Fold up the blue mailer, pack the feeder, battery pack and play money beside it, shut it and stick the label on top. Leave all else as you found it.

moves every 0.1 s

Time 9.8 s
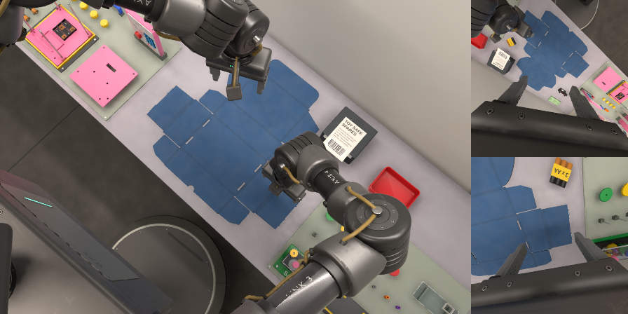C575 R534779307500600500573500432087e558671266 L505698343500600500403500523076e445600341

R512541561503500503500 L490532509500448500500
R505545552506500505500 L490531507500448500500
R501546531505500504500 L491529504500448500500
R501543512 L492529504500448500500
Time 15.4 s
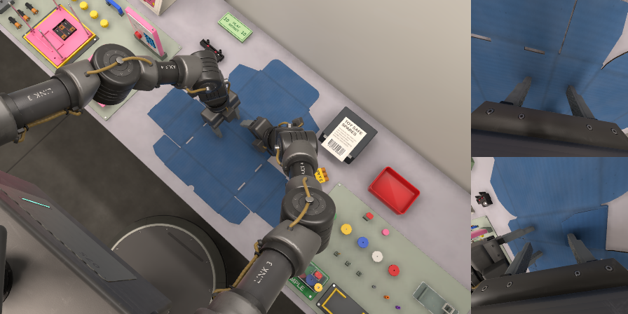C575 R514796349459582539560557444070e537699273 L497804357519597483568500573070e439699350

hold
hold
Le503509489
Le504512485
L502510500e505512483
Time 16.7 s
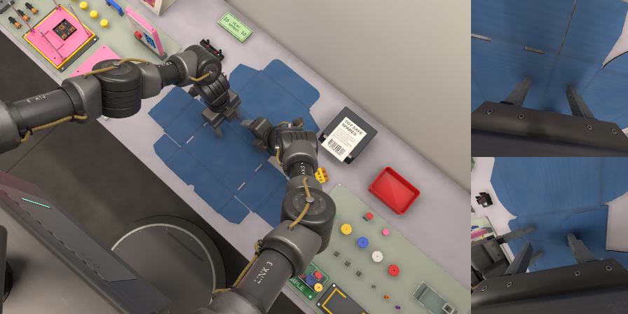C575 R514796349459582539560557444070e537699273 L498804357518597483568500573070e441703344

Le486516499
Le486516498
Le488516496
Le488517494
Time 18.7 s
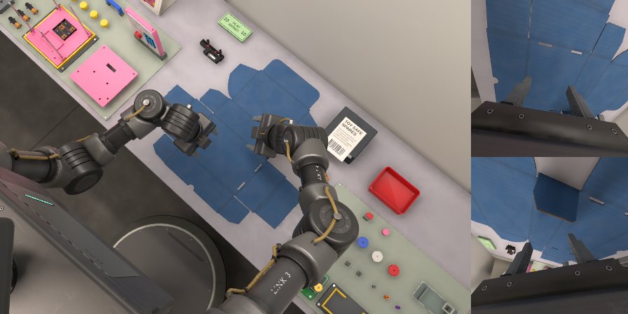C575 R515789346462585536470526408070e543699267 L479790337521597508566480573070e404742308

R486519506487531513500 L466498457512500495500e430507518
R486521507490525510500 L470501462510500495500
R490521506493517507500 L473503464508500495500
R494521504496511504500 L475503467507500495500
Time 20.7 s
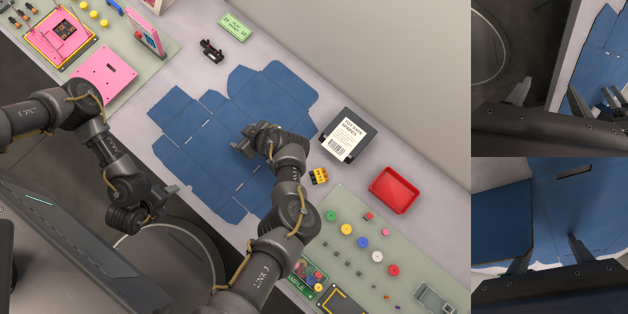C575 R506803347462585538431502428069e530709269 L454804302534586537559450563070e409726344

R479505477
R479505477
R479505477
R479505477
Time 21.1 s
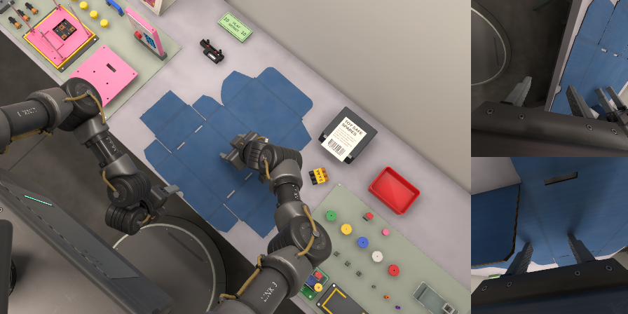C575 R499803339463585538431502428069e535714259 L453804302534587536559450563070e409726344

R480506478
R486509484
R491512492
R495512496
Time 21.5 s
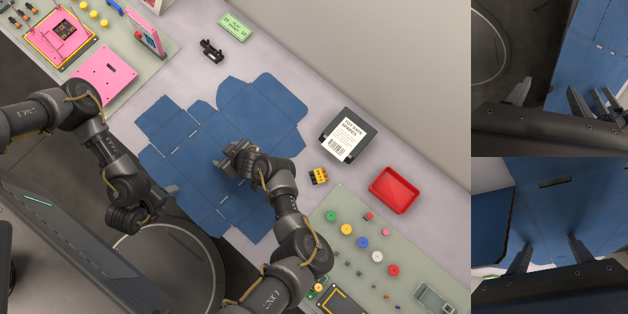C575 R494803335462584538431502428069e536716255 L453804302534587537559450563070e409726344

hold
hold
hold
hold
L500500501
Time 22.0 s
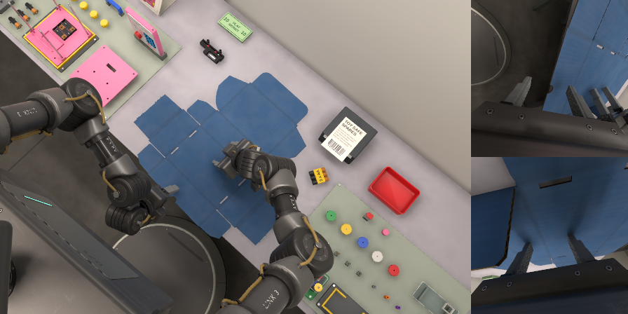C575 R494803335462584538431501428069e535716255 L453804302534587537559450563070e409726344

hold
L500500502
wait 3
L505500510500501500500
L509499519500502500500
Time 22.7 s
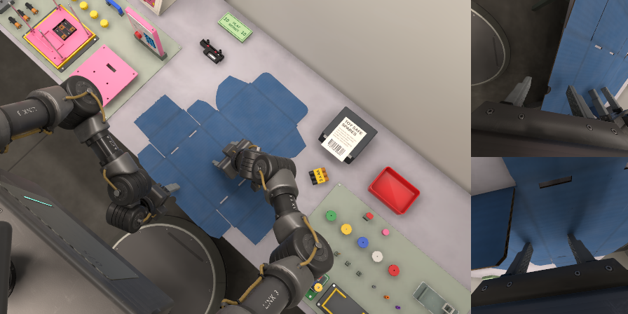C575 R494803335462584538431501428069e535716255 L455803304534586536560450562070e409725345

L512499525500503500500
L511497523499503500500
L508490516
L504482508
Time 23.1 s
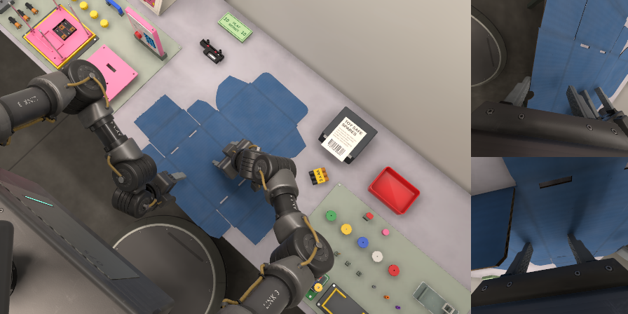C575 R494803335461584538431501428069e535716255 L458801311535587534562451561071e413718351

L504476507500500499500
L507474510499501497500
L511473514497502495500
L516473517494502493500
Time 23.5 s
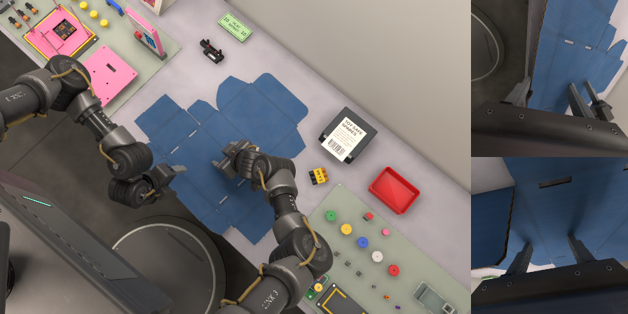C575 R494803334462584538431501428069e535716255 L461791314539587530561451562071e404719354

L521477522493502492500
L524483527493503492500
L526492530492503492500e517446531
L528500532492503491500e492471521
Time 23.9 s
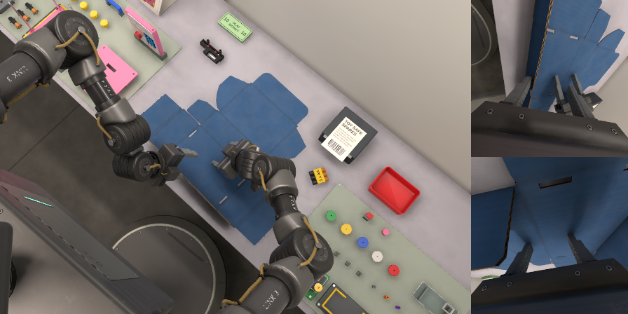C575 R494803334461584538431501428069e535717255 L470785323549585519559452565071e414697369

L528510532494502492500e477497510
L525519529496502493500e476514500
L521525523e479524493
L515526516e487523490
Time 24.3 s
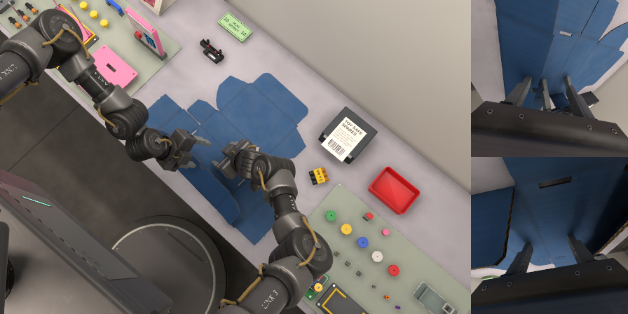C575 R494803334462584538431501428069e535716255 L478791332555583512557452567070e405699371

L511521513
hold
R503503503499500501500 L502502502500500500500
L502500502
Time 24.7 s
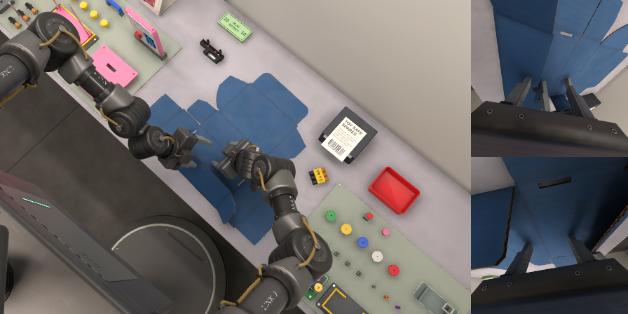C575 R494803335461584537431500428070e535717255 L478792332554584510558455568070e404701370

hold
hold
hold
hold
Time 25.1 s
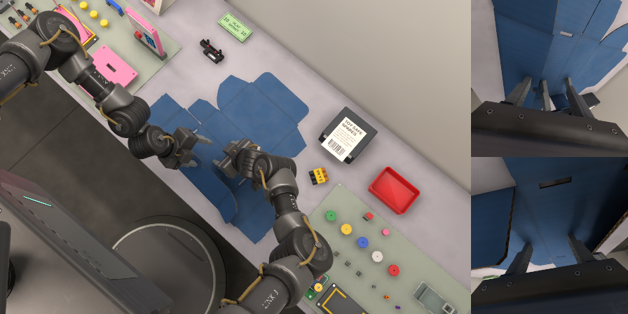C575 R494803335462584538431501428070e536716256 L479792332555583510558454567070e403701370

hold
hold
hold
hold
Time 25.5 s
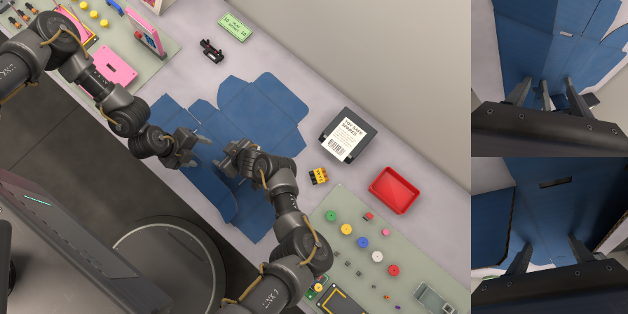C575 R494803335462584538431501428070e536716255 L479792332555583510558454567070e403701370

hold
R499508501500503499500
R498513501500505498500 L502504502
R498514501501505498500 L503506506502500499500
L504508511503500498500
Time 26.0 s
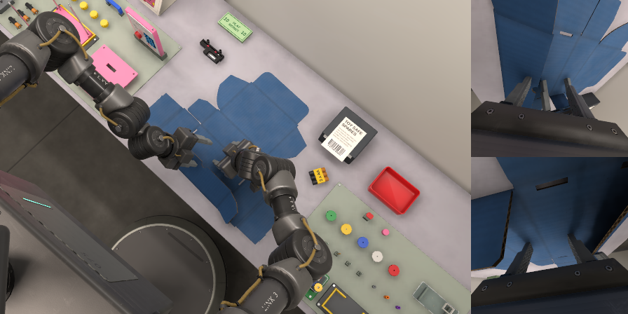C575 R495803335464585539428501431070e535717255 L479792332555583511558453566070e403701370

R497514502 L505511513
L505513513e504504497
L506515514
L506516514
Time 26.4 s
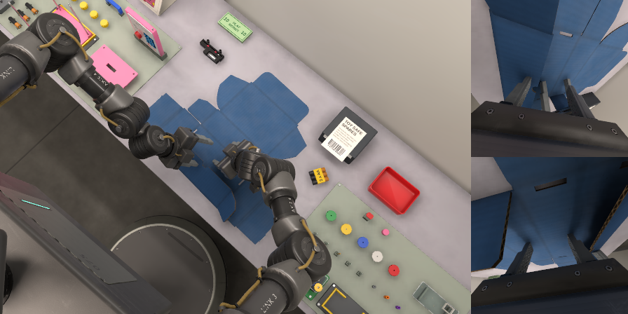C575 R495803335464584540427501431069e535717255 L479793333555583510558453566070e404701370

L505515513
hold
hold
hold
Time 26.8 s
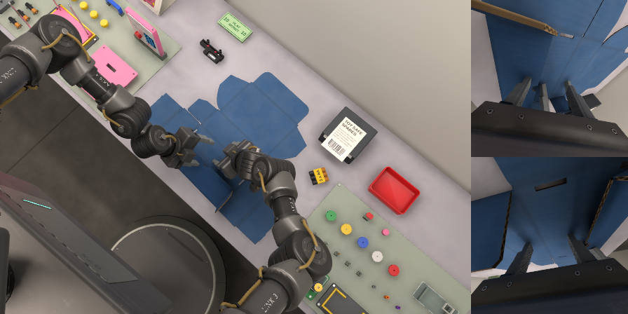C575 R495803335464584539427501431069e535717255 L480795333555583510558453567071e404701370

hold
hold
L502506509
L496493502503499503500
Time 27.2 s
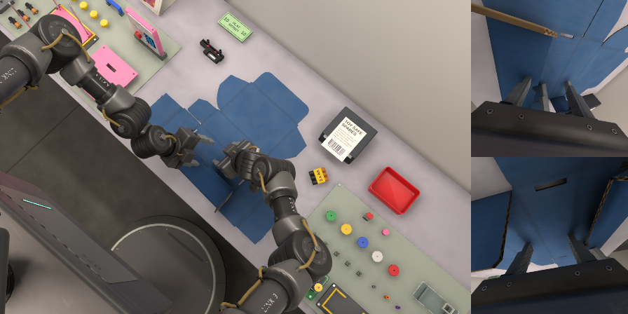C575 R495803335464584539427501431069e535717255 L480794333555583510558453567071e404701370

L487480492503499507500
L476477479502499510500e507493502
L468483470501499511500e509500497
L460488468497500513500e509502496
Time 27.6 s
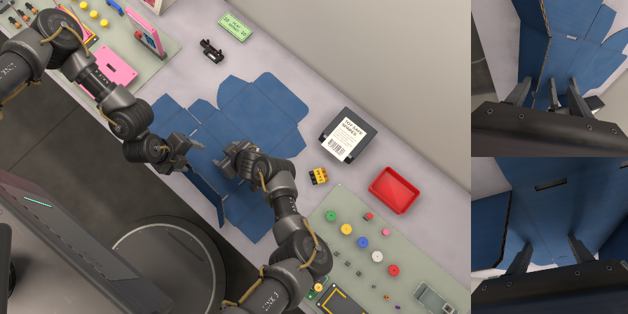C575 R494803335463584539428501431070e535717255 L471787326545589513562459567070e406699371

L454493471492501514500e506500498
L449499476489502515500e497498502
L446506483488502514500
L449518494490501509500
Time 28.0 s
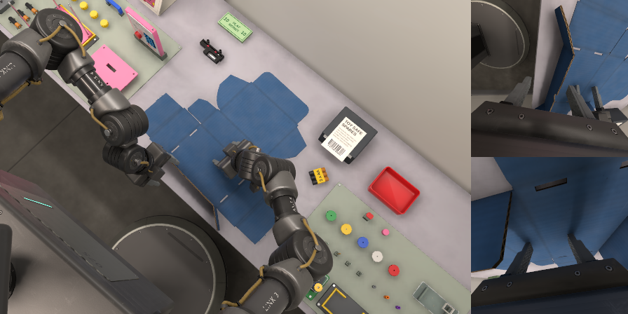C575 R494803335463584539428501431070e535717255 L452785316527596501570480569070e404699371

L454530504493501503500
L461537513497500498500
L467537519499500495500
L476525530500500495500
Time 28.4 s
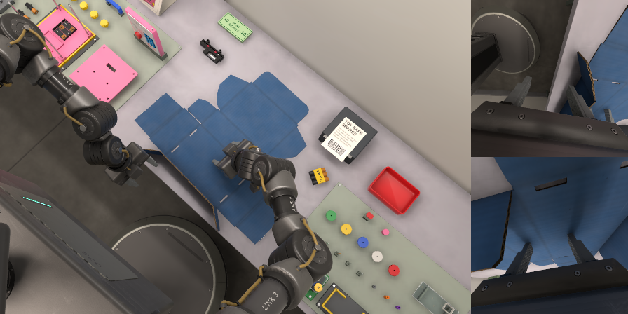C575 R494803335464585539428501431070e535717255 L435798319527596495570484570070e379704371

L486512539e470487506
L501504542500500499500
L514503539
L526503531
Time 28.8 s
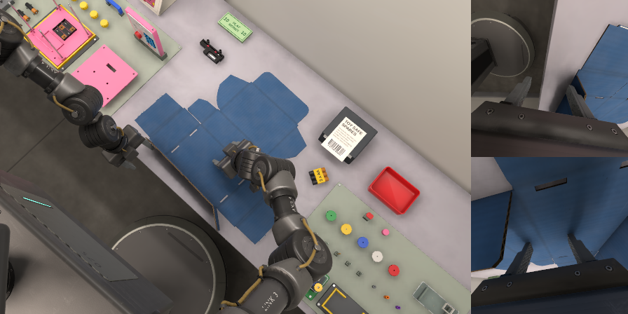C575 R494803335464584539428501431070e535717255 L434801334529595495570482569070e373699374

L533503521499500501500
L537503509497500504500
L539501498494501506500e551500499
L535501485492501508500
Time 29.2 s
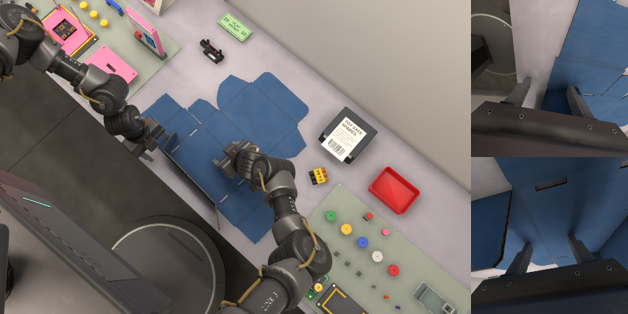C575 R494803335464585539428501431070e535717255 L446802338526596492571486570070e387699374

L528500478493501510500
L520500476498501511500
L515499481504501510500
L509500489505500506500
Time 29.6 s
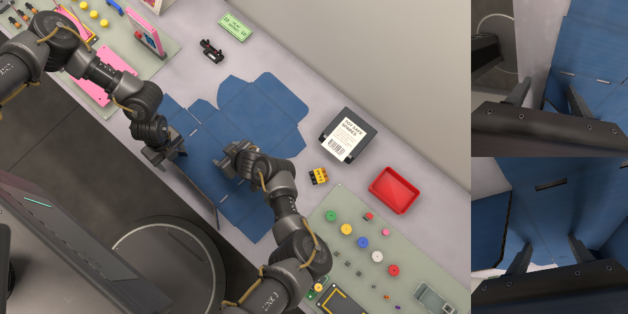C575 R494803335463584539428501431070e535717255 L457801329512599488572500569070e406700370

hold
hold
hold
hold
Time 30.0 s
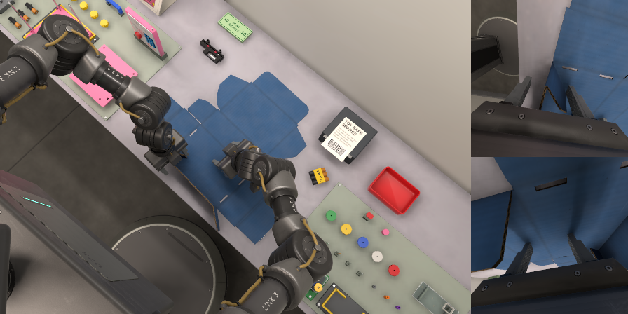C575 R494803335463584539428501431070e535717255 L458801327510599491572499569070e409701368

hold
hold
L500502502
L500502503
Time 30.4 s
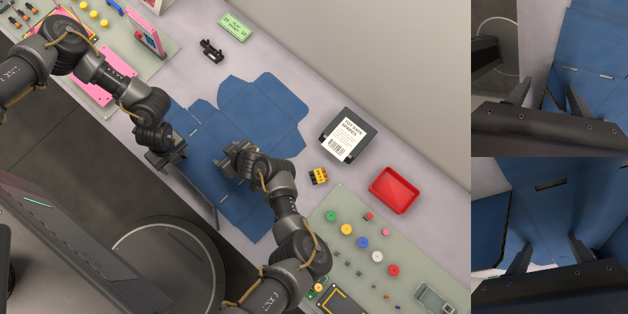C575 R494803335463584539428501431070e535717255 L458801327510599491572499569070e409701368

hold
hold
hold
L501501502500500500460
L501501502500500500460
